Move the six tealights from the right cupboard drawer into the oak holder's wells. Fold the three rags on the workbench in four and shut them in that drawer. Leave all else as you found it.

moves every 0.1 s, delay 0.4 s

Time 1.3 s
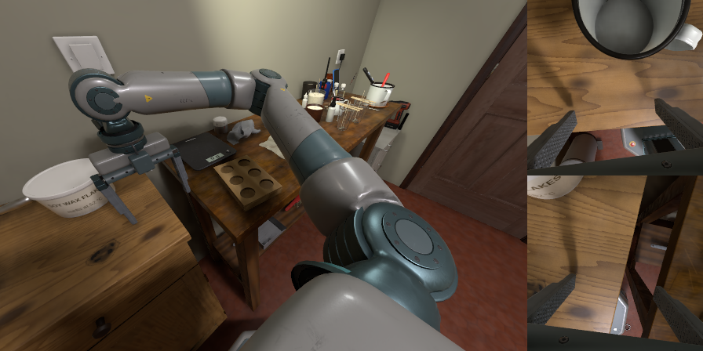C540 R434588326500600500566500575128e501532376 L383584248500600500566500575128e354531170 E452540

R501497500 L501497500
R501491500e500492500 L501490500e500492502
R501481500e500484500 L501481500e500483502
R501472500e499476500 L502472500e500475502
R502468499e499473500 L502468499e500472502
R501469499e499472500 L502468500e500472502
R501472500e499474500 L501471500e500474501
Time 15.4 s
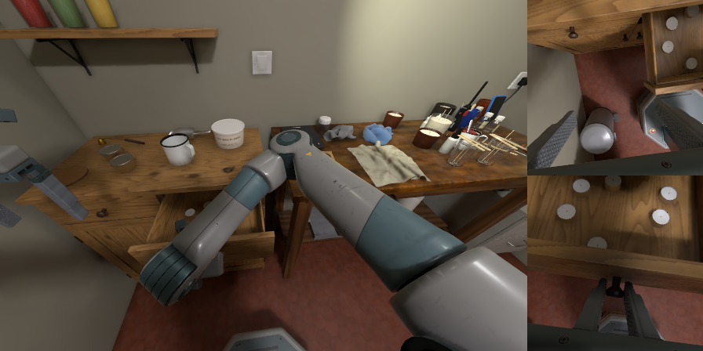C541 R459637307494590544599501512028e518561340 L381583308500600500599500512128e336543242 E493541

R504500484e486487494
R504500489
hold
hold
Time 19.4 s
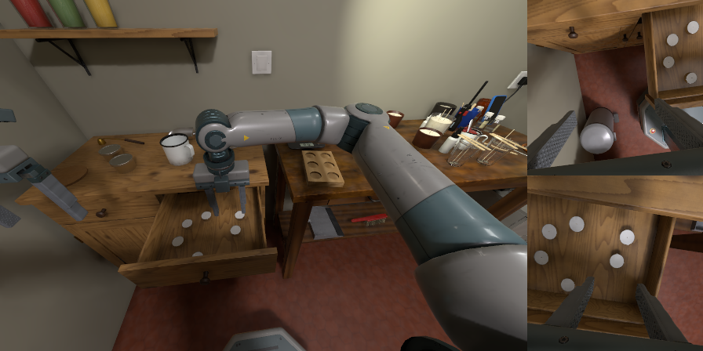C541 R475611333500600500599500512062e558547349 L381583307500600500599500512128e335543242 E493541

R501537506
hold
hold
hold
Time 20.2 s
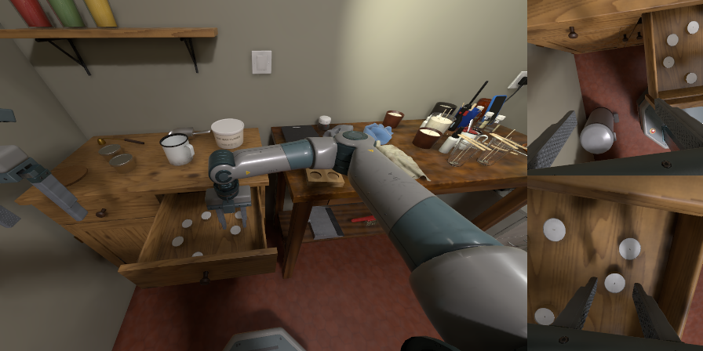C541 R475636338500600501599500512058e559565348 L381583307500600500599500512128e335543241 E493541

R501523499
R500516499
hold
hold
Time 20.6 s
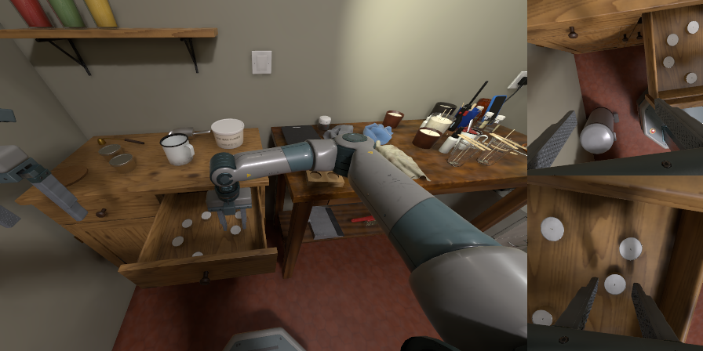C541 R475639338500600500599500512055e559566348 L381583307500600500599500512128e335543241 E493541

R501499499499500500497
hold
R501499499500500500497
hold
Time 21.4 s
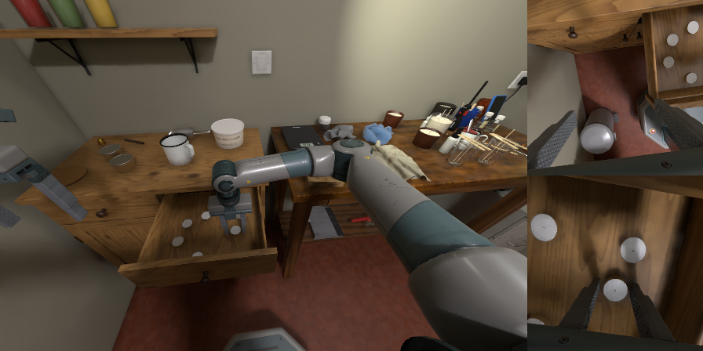C541 R475645338500600500599500512050e559570347 L381583307500600500599500512128e335543241 E493541

R501499499500500501497
hold
R501499500500500500497
hold
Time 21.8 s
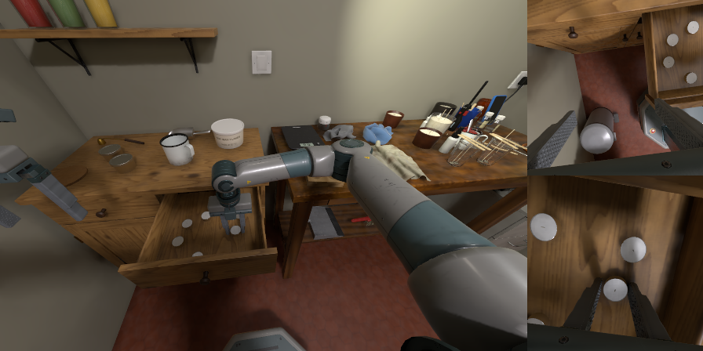C541 R475645338500600500599500512044e559570347 L381583307500600500599500512128e335543241 E493541

R501499500500500500497
hold
R501499499
hold
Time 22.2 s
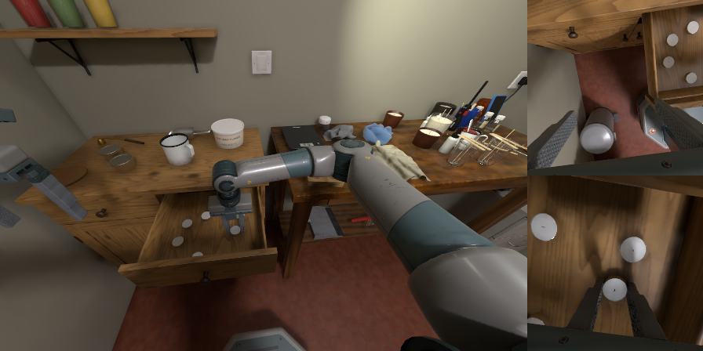C541 R475645338499600500599501512038e559570347 L381583307500600500599500512128e335543241 E493541

hold
R501482499
R501465499
R501450500
R501447499
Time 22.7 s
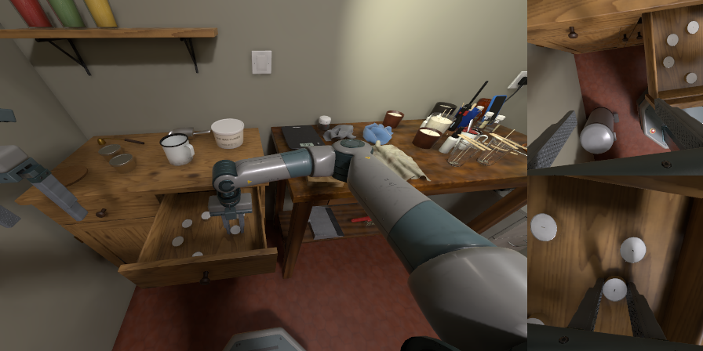C541 R475645338499600500599501512037e559570347 L381583307500600500599500512128e335543241 E493541

R503447499
R505448500
R512452503
R518456505
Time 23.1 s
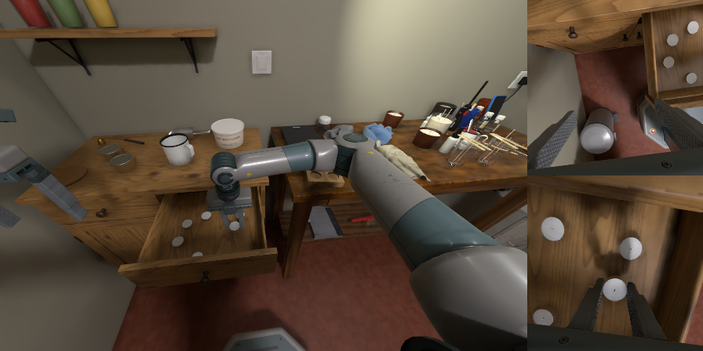C541 R475636338499600500599501512037e560565348 L381583307500600500599500512128e335543241 E493541

R524459507
R527461508
R530463511
R532467513
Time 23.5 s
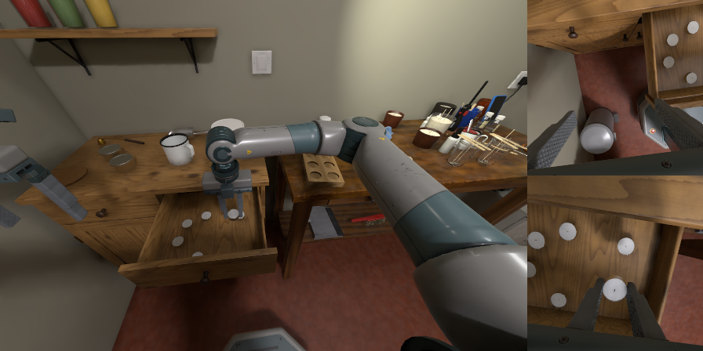C541 R476619338499600500599501512037e561554349 L381583307500600500599500512128e335543241 E493541

R535472518e532482494
R539478523e536486493
R543483528e538492492
R545486531
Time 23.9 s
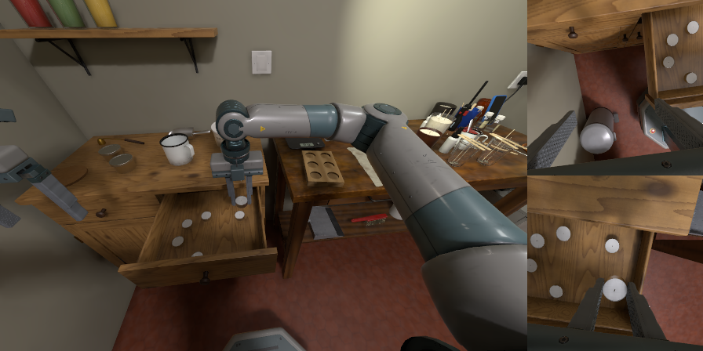C541 R484606341499600500599501512037e569547348 L381583307500600500599500512128e335543241 E493541

R547488532
R547488533
R547489533
R547490533
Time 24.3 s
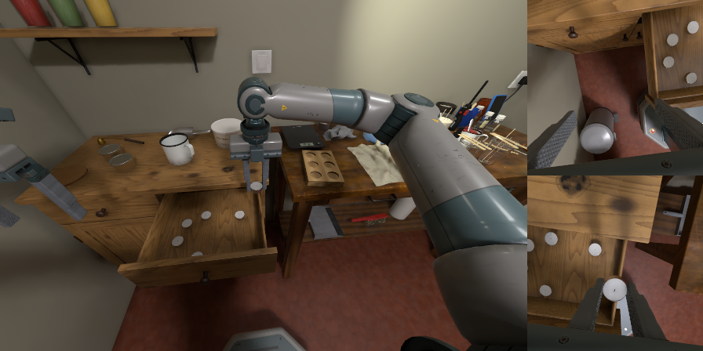C541 R496597349499600500599501512037e581541346 L381582307500600500599500513128e335543241 E493541

R546493533501502499500
R546495533501504499500
R546498533501505499500
R546499533501506500500
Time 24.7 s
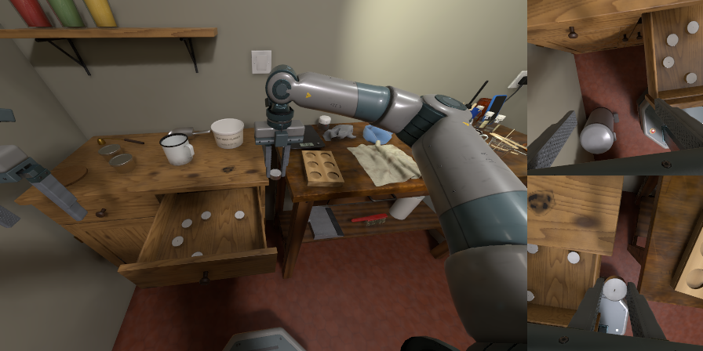C541 R512593360499600499599501512037e594541342 L380582307500600500599500512128e335543241 E493541

R546500533501506500500
R545500533501506500500e518501491
R545500533500506499500e513499493
R545500532500506499500e511499494
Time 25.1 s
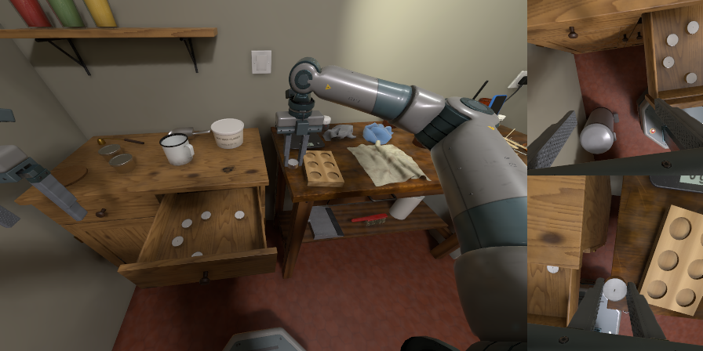C541 R527592372500600500600500509037e603542338 L380582307500600500599500512128e335543241 E493541

R544501531501506499500e508500496
R542501530501505500500
R537503526501504500500
R531505522
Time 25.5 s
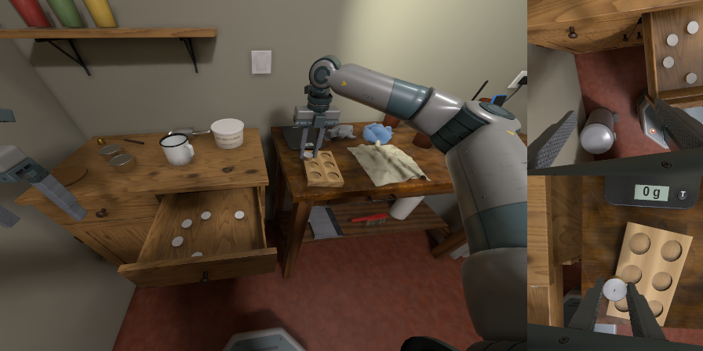C541 R542592383499600500600501502037e610542335 L380582307500600500599500512128e335543241 E493541

R525507517
R521507515
R515505509
hold
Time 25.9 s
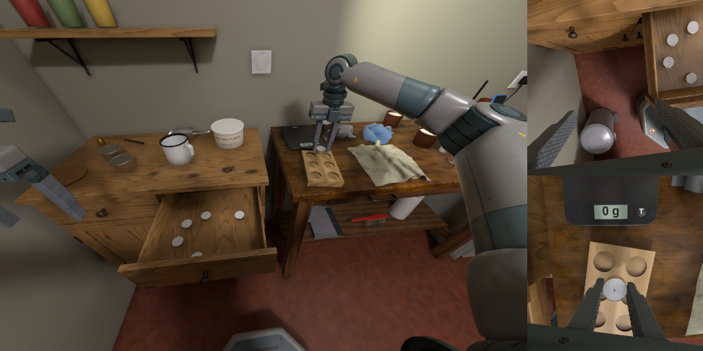C541 R556593394499600500600500496037e614543333 L380582307500600500599500512128e335543241 E493541

hold
hold
R500499499
hold
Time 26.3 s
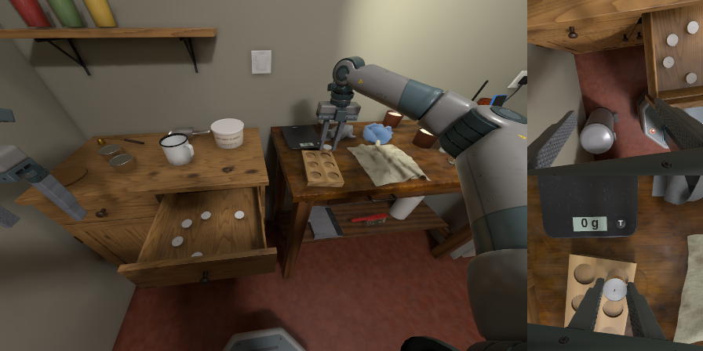C541 R563595399500600500600500495037e614544333 L380582307500600500599500512128e335543241 E493541

hold
hold
R500499499
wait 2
R500504499
R500509499
R500513500
R501512500
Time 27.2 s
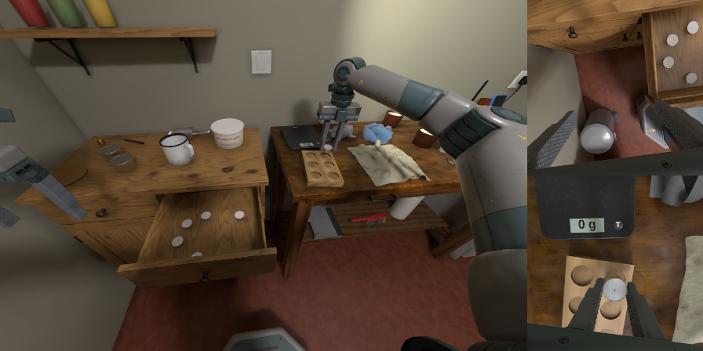C541 R563595400500600500600500495037e614544333 L380582307500600500599500512128e335543241 E493541

R501510500
R501508499
R500506499
R500505499
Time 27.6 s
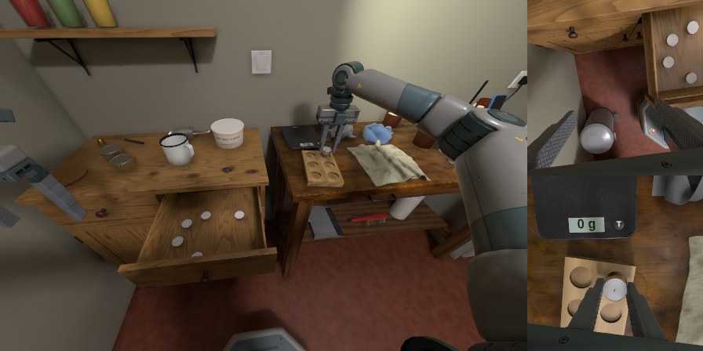C541 R563598400500600500600500495037e615545333 L380582307500600500599500512128e335543241 E493541

R501504499
R501504499
hold
hold
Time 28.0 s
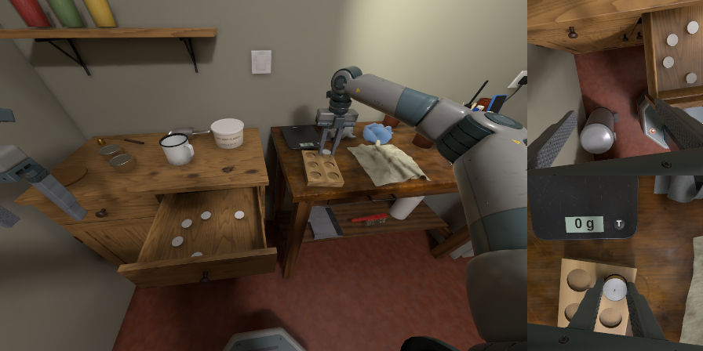C541 R563601400500600500600500495037e615547333 L380582307500600500599500512128e335543241 E493541

hold
hold
R500499499500500500513
hold
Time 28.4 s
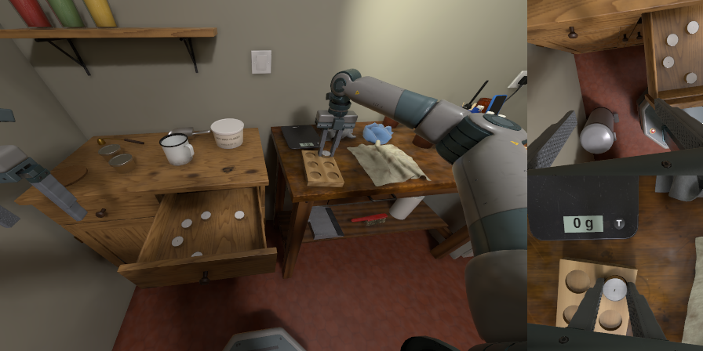C541 R563603400500600500600500495037e615548333 L380582307500600500599500512128e335543241 E493541

hold
hold
hold
hold
R498486496
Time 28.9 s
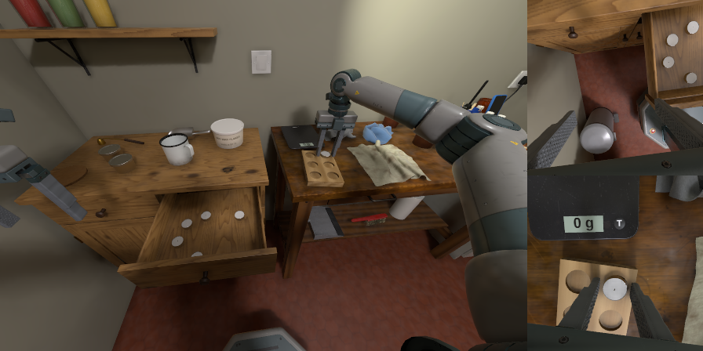C541 R563603400500600500600500495050e615548333 L380582307500600500599500512128e335543241 E493541

R494474492
R484470482501499500500
R474478472502498500503
R464487463502498500500
R459494459502498500500
R456497456501497500500
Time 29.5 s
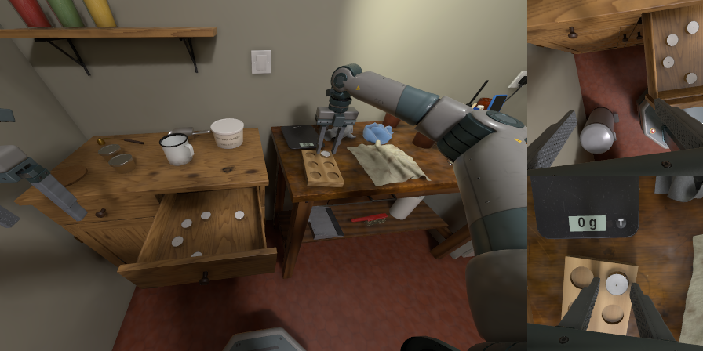C541 R562598399500600500600500495050e615546333 L380582307500600500599500512128e335543241 E493541

R456498455501497500504e491496505
R456498455501497501500
R455498455501498501500
R454499456501498501500
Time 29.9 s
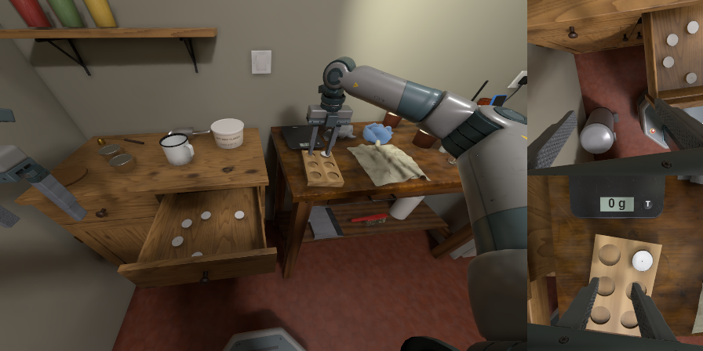C541 R550594387500600503600500497053e615544333 L380582307500600500599500512128e335543241 E493541

R453500459502498501500
R450503464502497501500
R447505469503496501500
R444508474503495500500e456497518
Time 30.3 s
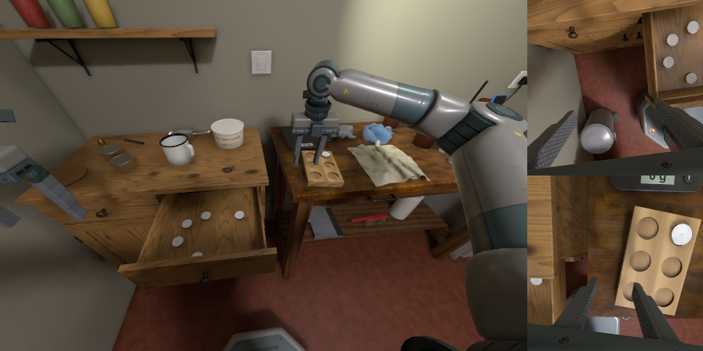C541 R535593372500600505600500501057e612542334 L380583307500600500599500512128e335543241 E493541

R442509478503495500500
R442510480503496500500
R441510480503496501500
R444514481504496501500
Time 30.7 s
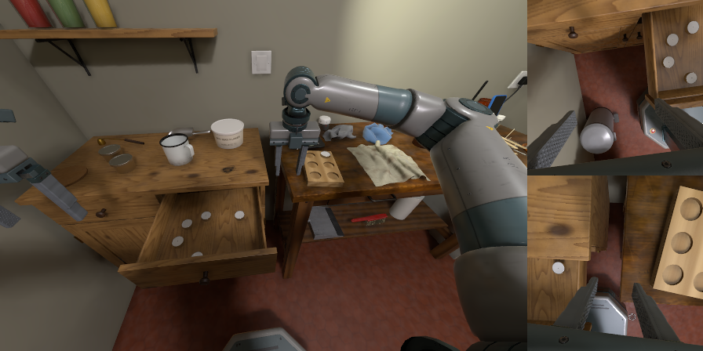C541 R518594360499600508600500504057e602542339 L380583307500600500599500512128e335543241 E493541

R447518483504495501500
R455528488
R463538494
R473548499
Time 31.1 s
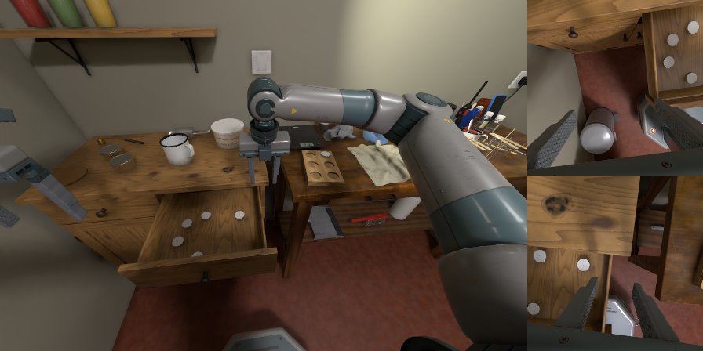C541 R498598354499599512600499509057e585541345 L380582307500600500599500513128e335543241 E493541

R480552502
R486553504
R491551505
R496550506
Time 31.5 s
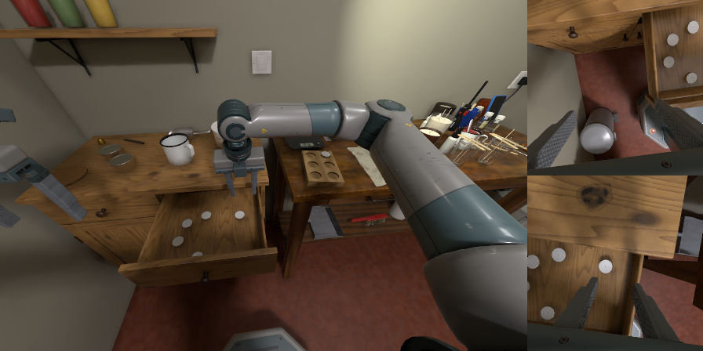C541 R483608350499599515599499513057e569545348 L381582307500600500599500512128e335543241 E493541

R499546506
R500532504
hold
R501504500
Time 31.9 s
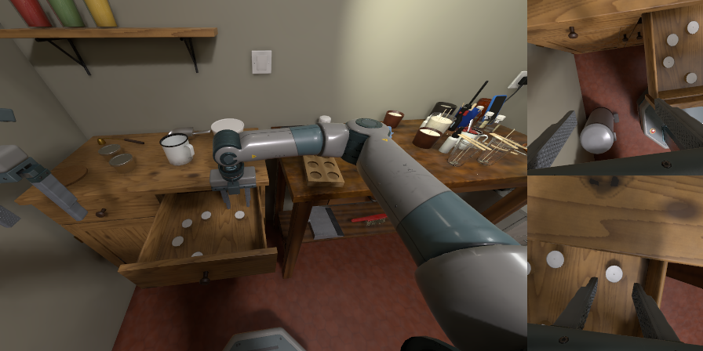C541 R477626352499599515599499513057e563556348 L381582307500600500599500512128e335543241 E493541

hold
hold
hold
hold
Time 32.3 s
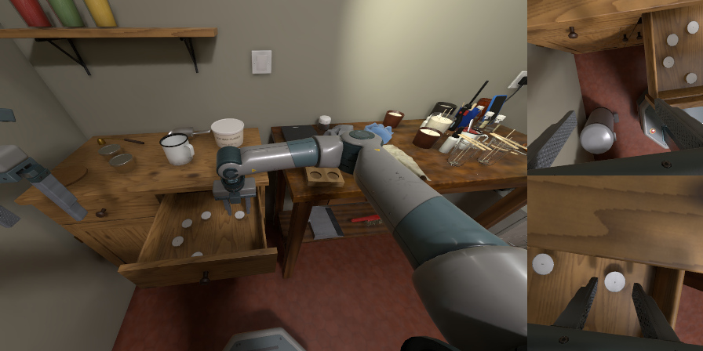C541 R477637353498599515599500513057e563564348 L381582307500600500599500512128e335543241 E493541

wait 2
R501506501
R501514502500500500497
R501521503
R500521503
R500515502
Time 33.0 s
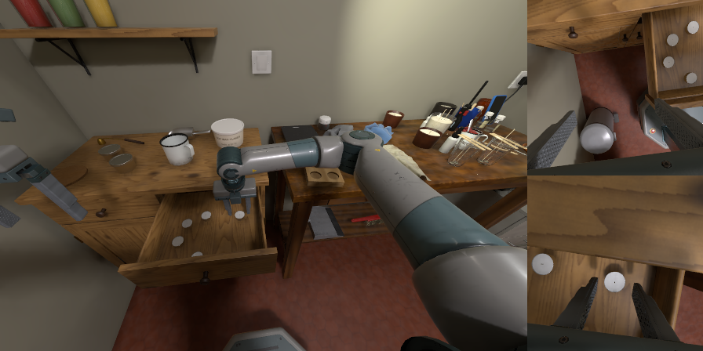C541 R477637353498599515599500513057e563564348 L381582307500600500599500512128e335543241 E493541

hold
hold
R501499499500501501497
hold
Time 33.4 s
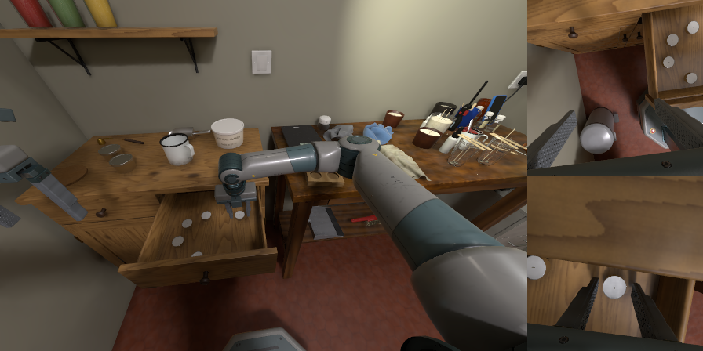C541 R477643355498599515599500513054e563568347 L381582307500600500599500512128e335543241 E493541

R501499499500500500497
hold
R501499499500500500497
hold
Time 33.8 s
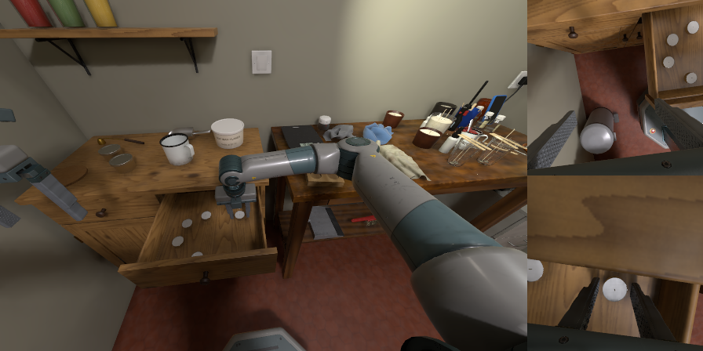C541 R477645355498599515599500512051e563569347 L381582307500600500599500512128e335543241 E493541

R501499499500500500497
hold
R501499499501500500497
hold
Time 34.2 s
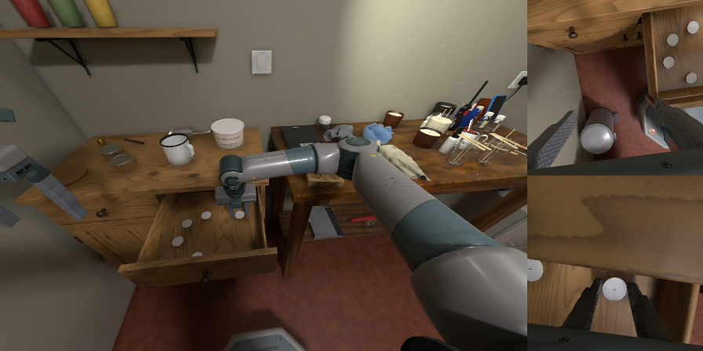C541 R477644355498599515599500512045e563569347 L381582307500600500599500512128e335543241 E493541

R501499499500500501497
R501499500500500500500
hold
R501499499500500500497
